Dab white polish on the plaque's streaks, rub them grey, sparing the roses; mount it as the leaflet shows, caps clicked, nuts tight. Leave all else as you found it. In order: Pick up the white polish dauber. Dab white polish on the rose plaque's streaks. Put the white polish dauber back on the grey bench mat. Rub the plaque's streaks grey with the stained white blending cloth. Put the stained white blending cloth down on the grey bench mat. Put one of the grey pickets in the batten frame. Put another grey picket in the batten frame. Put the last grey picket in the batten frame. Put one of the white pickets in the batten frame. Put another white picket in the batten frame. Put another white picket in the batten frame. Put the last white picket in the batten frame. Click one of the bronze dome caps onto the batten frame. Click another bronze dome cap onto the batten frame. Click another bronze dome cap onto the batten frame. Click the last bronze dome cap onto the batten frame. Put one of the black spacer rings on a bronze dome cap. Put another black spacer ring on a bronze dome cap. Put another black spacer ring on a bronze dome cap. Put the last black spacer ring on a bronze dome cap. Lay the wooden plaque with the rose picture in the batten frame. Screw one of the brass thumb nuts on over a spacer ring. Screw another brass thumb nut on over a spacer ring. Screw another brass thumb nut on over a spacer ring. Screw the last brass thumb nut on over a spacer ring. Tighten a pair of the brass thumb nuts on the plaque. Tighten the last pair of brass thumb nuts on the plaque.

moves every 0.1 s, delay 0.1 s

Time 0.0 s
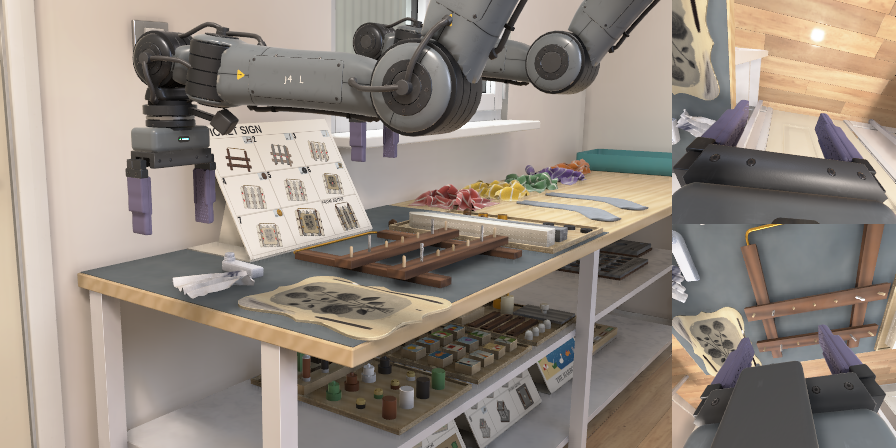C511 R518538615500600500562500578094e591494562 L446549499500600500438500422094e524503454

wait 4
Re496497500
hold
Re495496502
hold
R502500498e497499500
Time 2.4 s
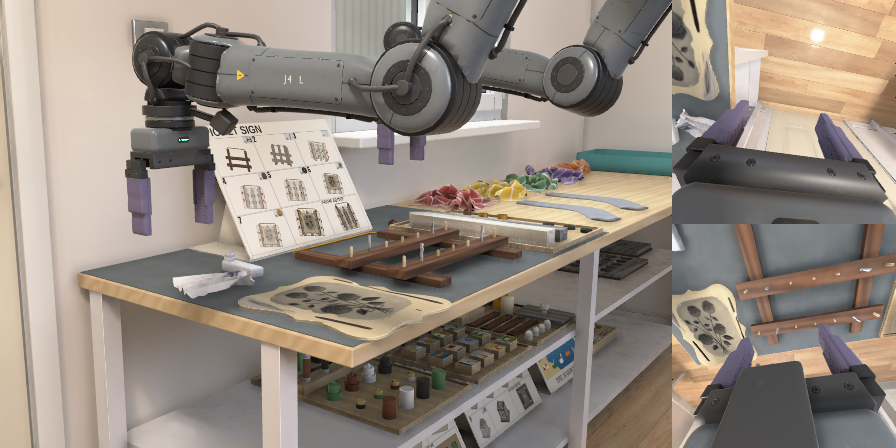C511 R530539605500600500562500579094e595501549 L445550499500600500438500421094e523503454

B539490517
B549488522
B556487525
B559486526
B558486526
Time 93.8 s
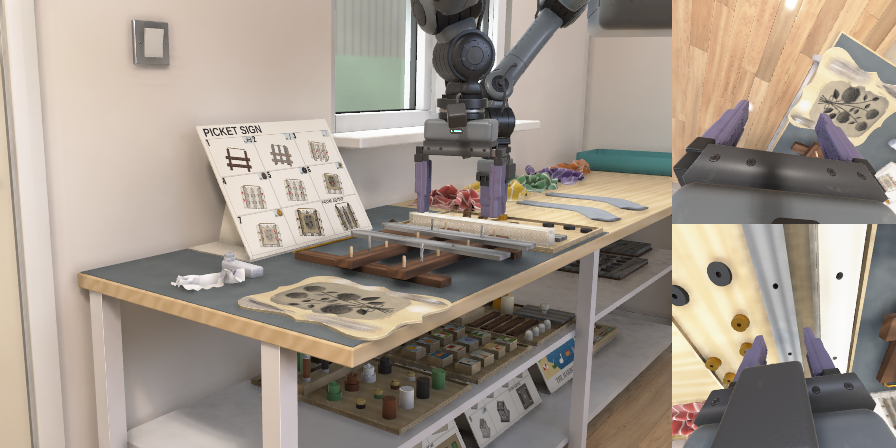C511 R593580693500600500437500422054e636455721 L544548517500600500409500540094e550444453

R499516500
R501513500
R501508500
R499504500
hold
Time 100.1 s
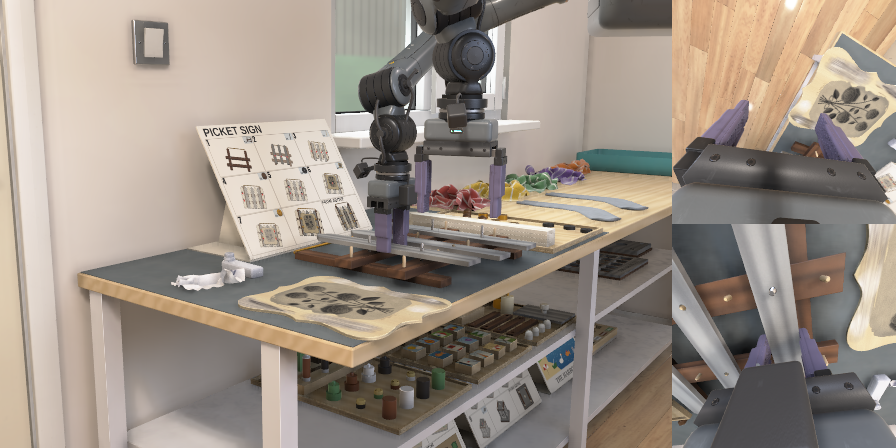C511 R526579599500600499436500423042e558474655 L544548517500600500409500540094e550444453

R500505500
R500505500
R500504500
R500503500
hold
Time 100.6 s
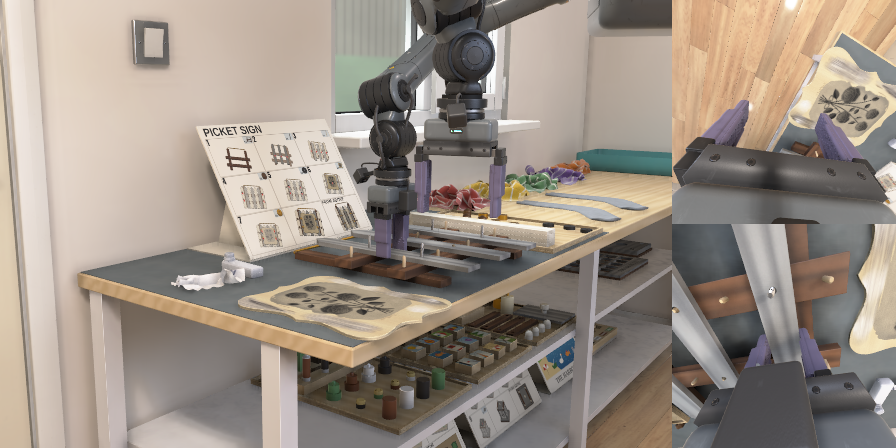C511 R526582599500600500436500423042e558476654 L544548517500600500409500540094e550444453

R500500500
hold
hold
hold
hold
hold
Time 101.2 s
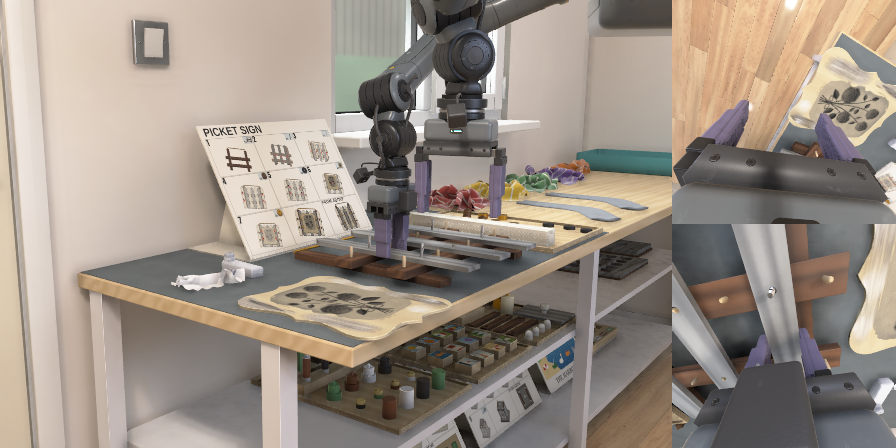C511 R526582599500600499436500423042e558476654 L544548517500600500409500540094e550444453

R500500500500500500510
R500500500500500500504
hold
hold
hold
hold
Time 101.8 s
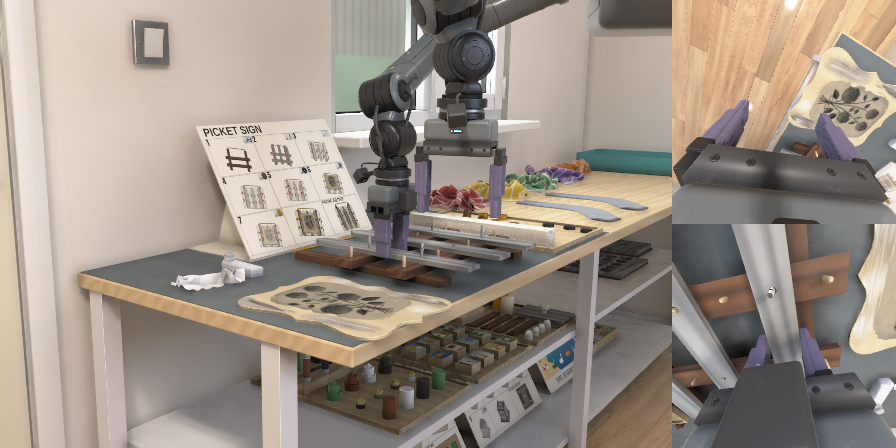C511 R526582599500600500436500423050e558476654 L544548517500600500409500540094e550444453

hold
hold
hold
hold
R500493500
R500485500500500500508
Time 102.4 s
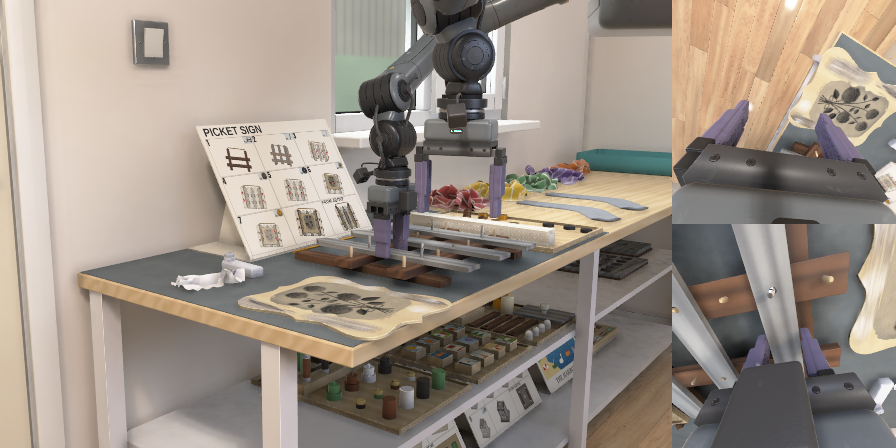C511 R526581599500600499436500423046e558476654 L544548517500600500409500540094e550444453

R502478504
R506475510
R515477523
R524481535
R531486544
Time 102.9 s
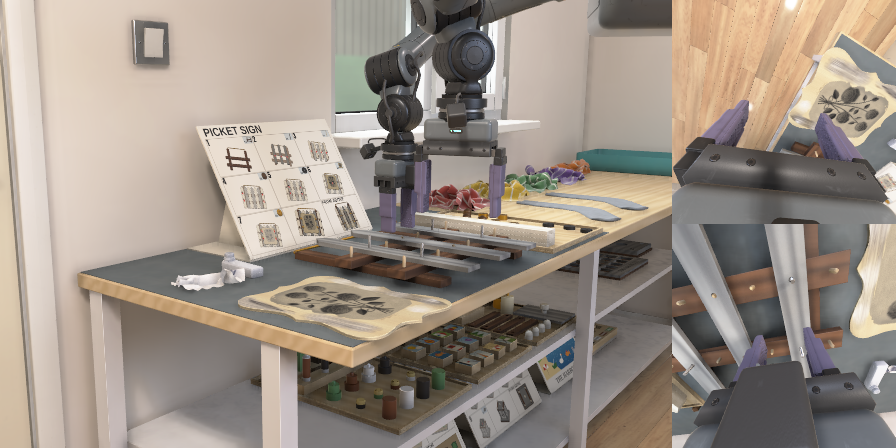C511 R531569606500600499436500423054e558470664 L544548517500600500409500540094e550444453

R533489548500499499500
R534493550e528487550
R535495551
R535496550
R535498550
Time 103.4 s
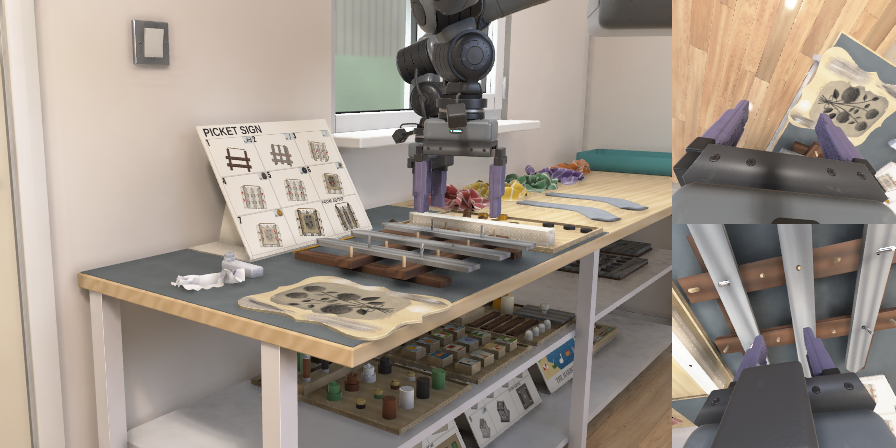C511 R549564633500600499437500422054e573464692 L544548517500600500409500540094e550444452

R535499550500499500500
R535500550
R535502551
R534503550e555487526
R532505547
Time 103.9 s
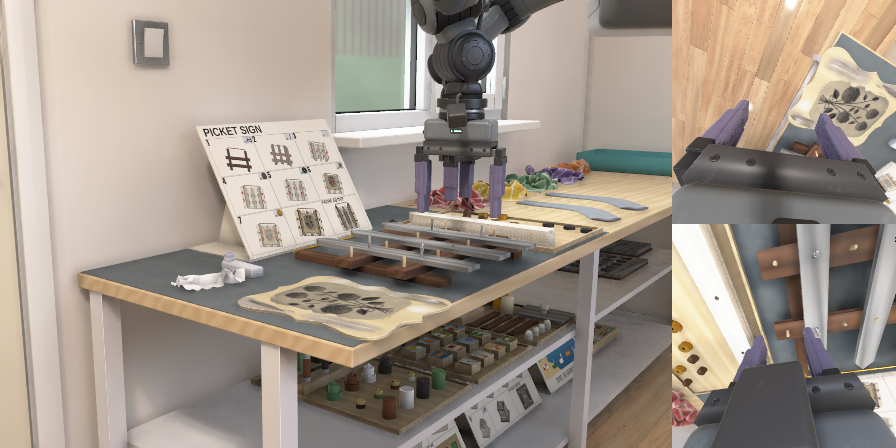C511 R568564661500600499438500422054e601459713 L544548517500600500409500540094e550444452

R529506542
R524509532
R516511523
R507513512
R502513504
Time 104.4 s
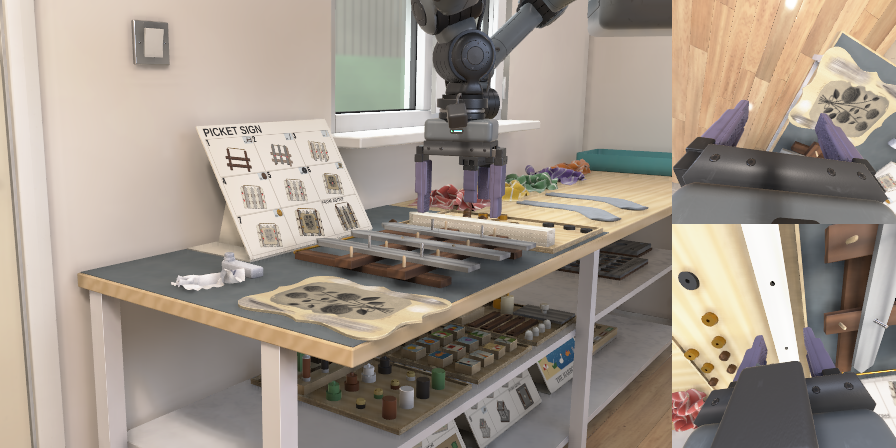C511 R581569680501600499438500422054e624454721 L544548517500600500409500540094e550444453

R500508500
hold
hold
hold
R500505499
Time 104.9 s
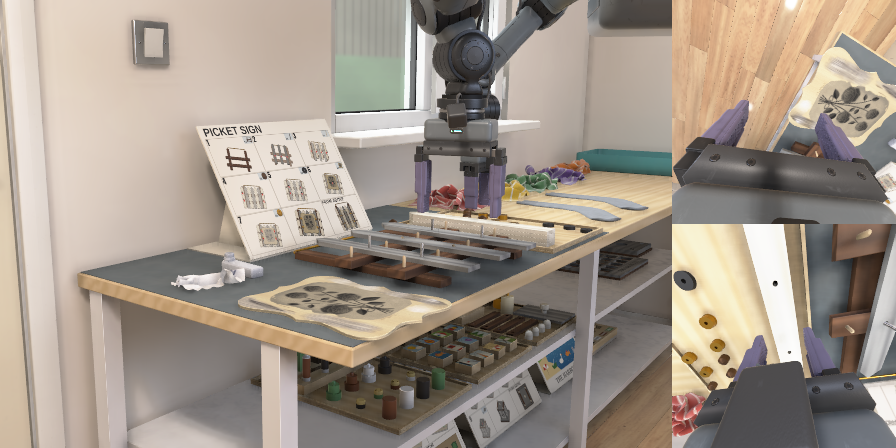C511 R581572680500600499438500422054e624456720 L544548517500600500409500540094e550444453

R500510499
R501515499501500500500
R501518499
R501516499
R501512500
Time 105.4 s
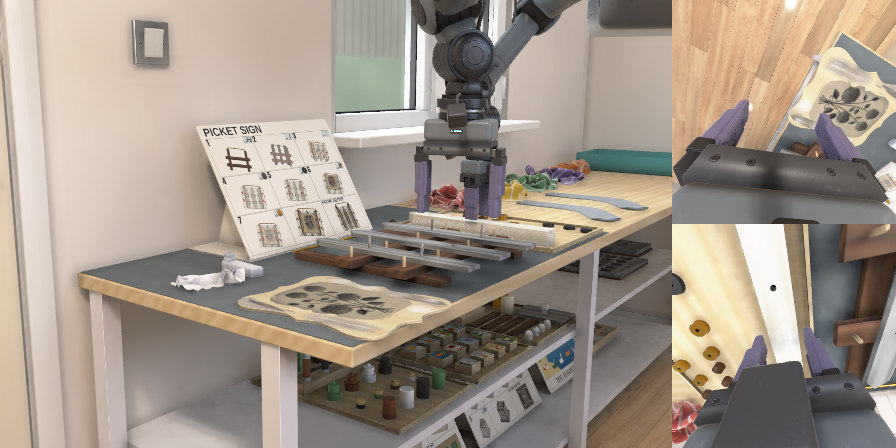C511 R582579679500600500438500422054e621459719 L544548517500600500409500540094e550444453

R500507500
R500503500
R500501500
hold
R500500500500500500476
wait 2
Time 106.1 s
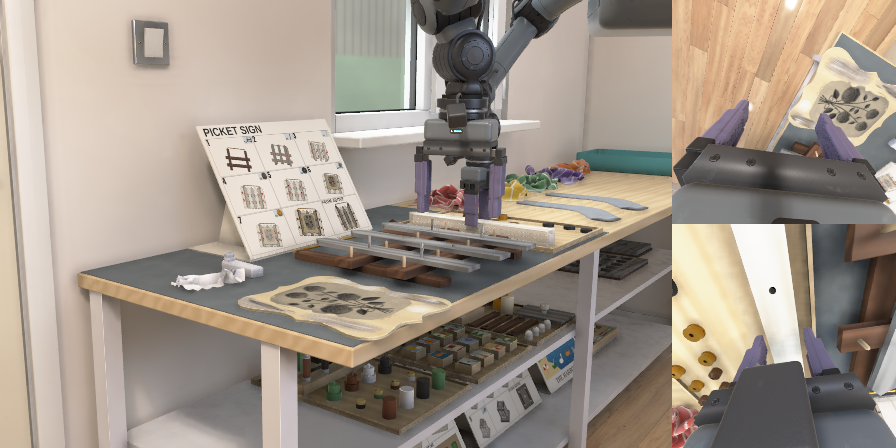C511 R582582679500600500438500422054e619461719 L544548517500600500409500540094e550444453

hold
hold
hold
hold
hold
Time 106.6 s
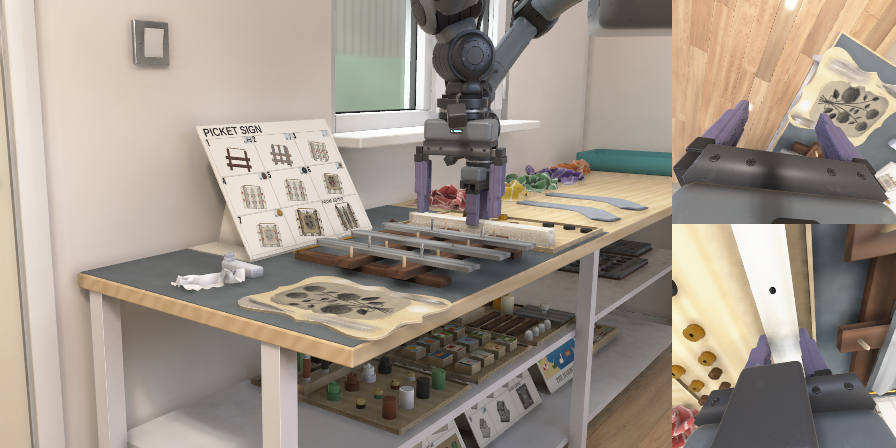C511 R582582679500600500438501422042e619461719 L544548517500600500409500540094e550444453

R500493500
R500485499e504491503
R499476497e505487504
R495469491
R489467477500500500500
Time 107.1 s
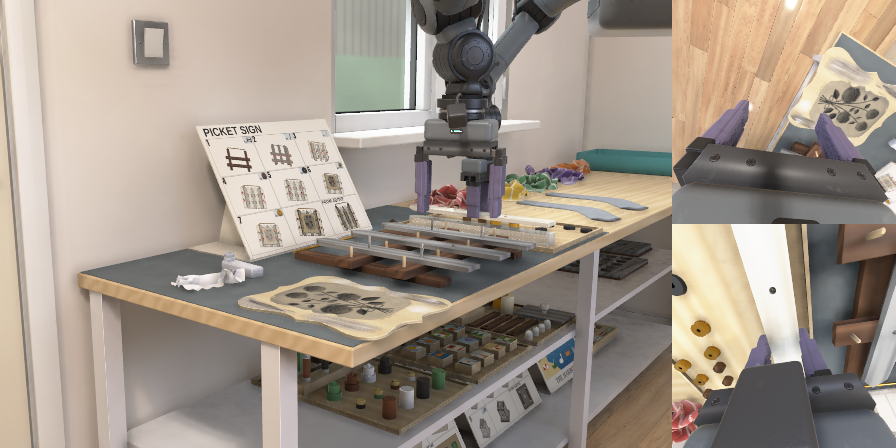C511 R582576679500600500438500422042e621457720 L544548517500600500409500540094e550444453

R484471463
R481485456
R481500457500501500500
R485512466e460513483
R491518478
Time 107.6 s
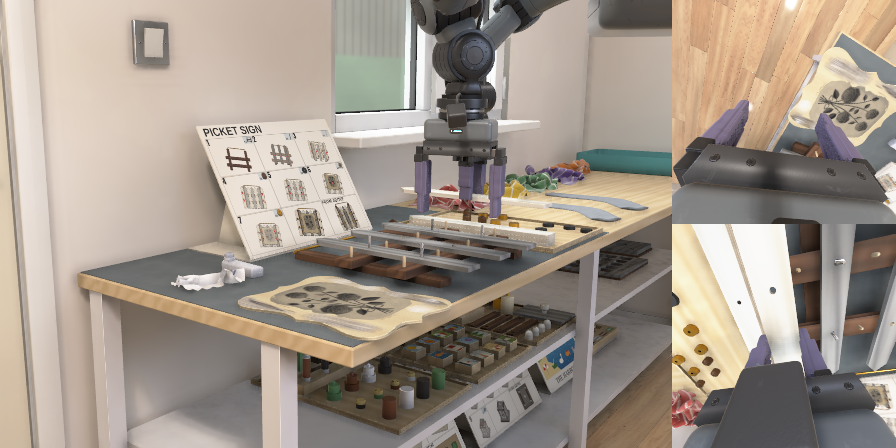C511 R573565660500600500437500422042e606459716 L544548517500600500409500540094e550444453

R495518489
R498515497
R500512500
R500509501
R500506500
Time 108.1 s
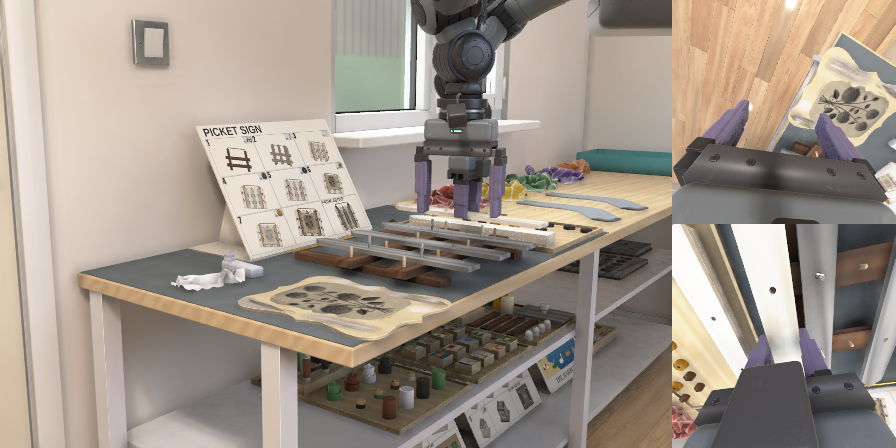C511 R571574654500600500437500422042e598464711 L544548517500600500409500540094e550444453

R500503500
R500502500
hold
R500501500
hold
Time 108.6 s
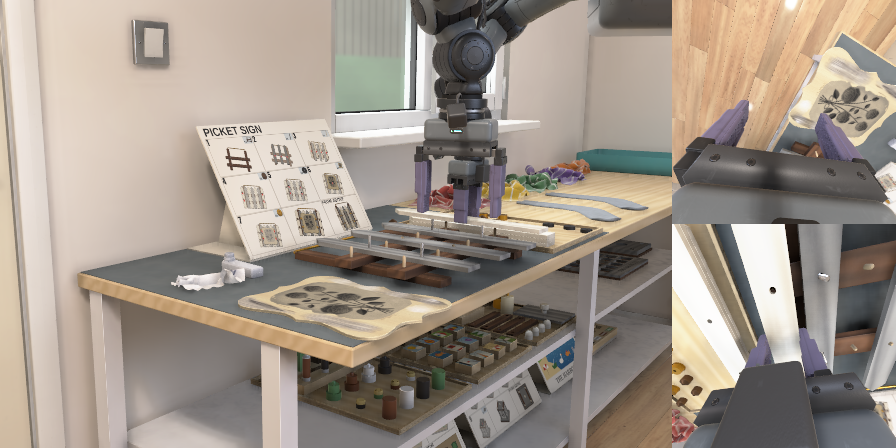C511 R571576654500600500437500422042e598465710 L544548517500600500409500540094e550444453

hold
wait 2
R501500499499500499500
R501501499
R500503500
R500505500
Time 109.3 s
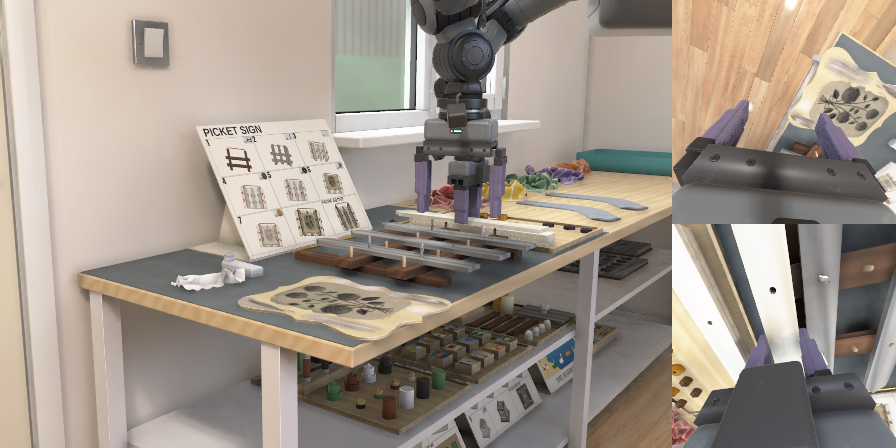C511 R571576654501600499437500422042e598466710 L544548517500600500409500540094e550444453

R500505500
R500505500
R500505500
R500505500
R500504500
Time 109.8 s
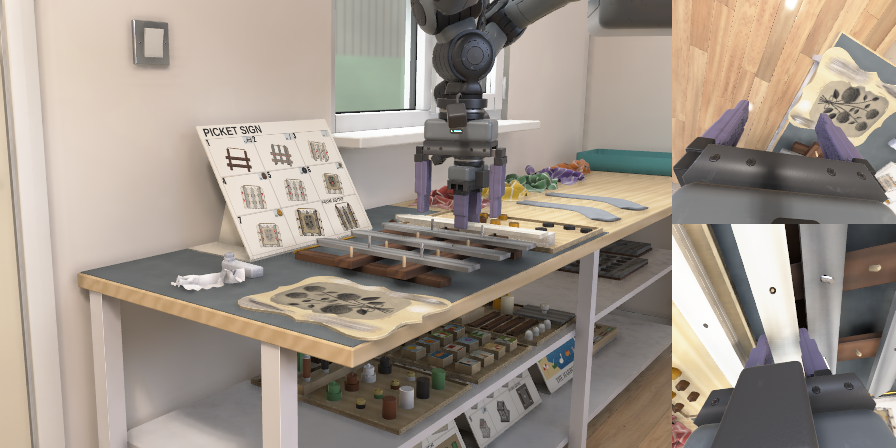C511 R571579654501600499437500422042e597467710 L544548517500600500409500540094e550444453

R500504500
R500505500
R500505500
R500505500
R500504500
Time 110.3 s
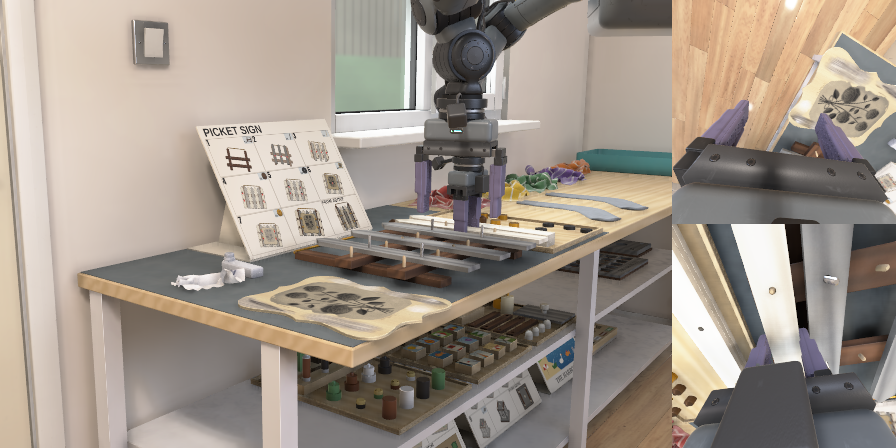C511 R571582654501600499437500422042e597468709 L544548517500600500409500540094e550444453

R500500500
hold
hold
hold
hold
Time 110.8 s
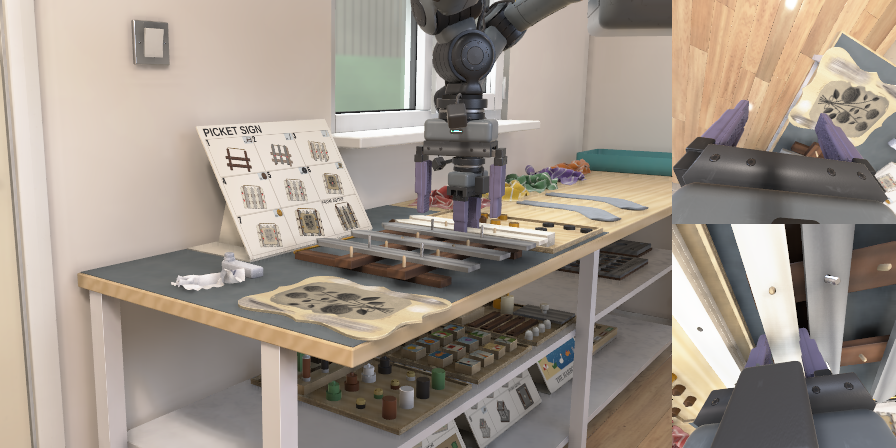C511 R571582654500600500437500422042e597469709 L544548517500600500409500540094e550444453

hold
R500500500500500500510
R500500500500500499504
hold
hold
hold
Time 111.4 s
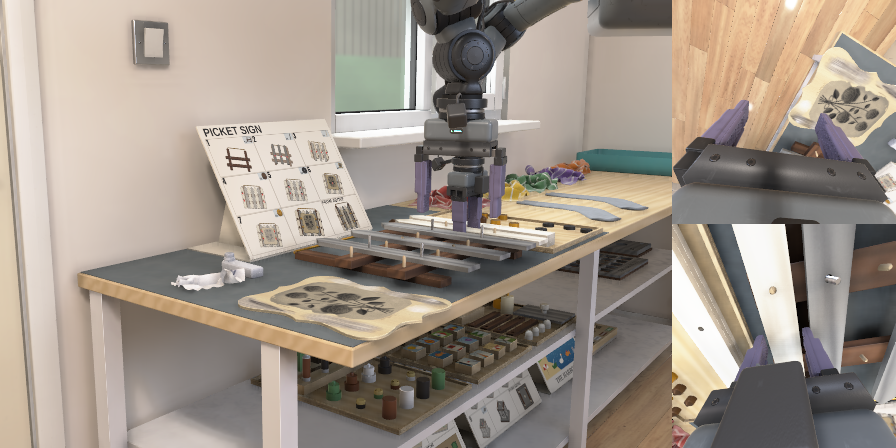C511 R571582654501600500437501422052e597469709 L544548517500600500409500540094e550444453

hold
hold
hold
R501494500
R501487500500500500508
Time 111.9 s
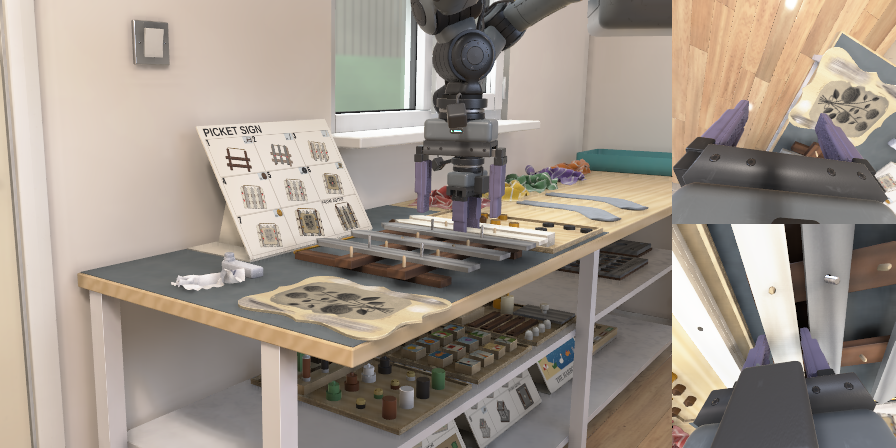C511 R571582654501600500437501422046e597469709 L544548517500600500409500540094e550444453

R501478502
R503471507
R508472521500500501500
R515478535
R520488544500499500500
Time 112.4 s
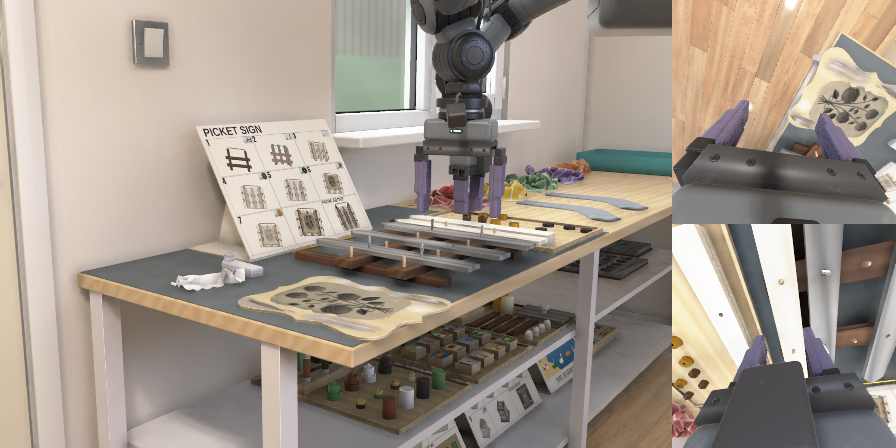C511 R572570658500600500437500422054e603462714 L544548517500600500409500540094e550444453

R520498545
R516509537500499500500
R511517525
R506517512
R502514504e496502499
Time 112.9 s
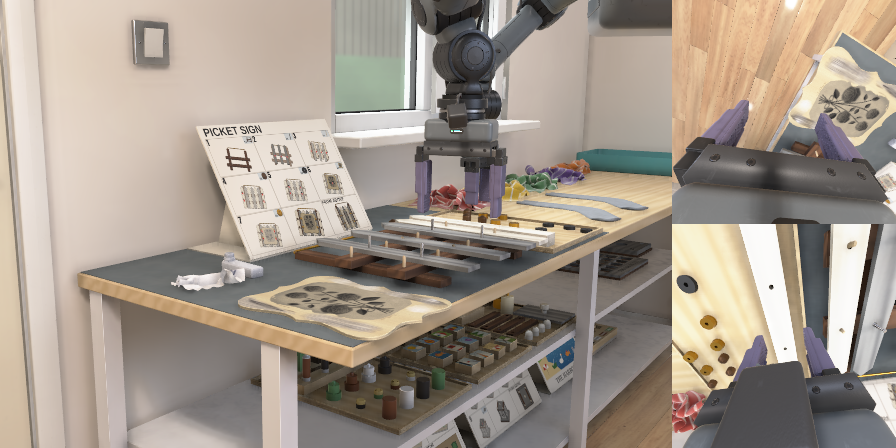C511 R582570678500600499438500421054e624456720 L544548517500600500409500540094e550444453

R499508500
hold
hold
hold
hold
R500505500
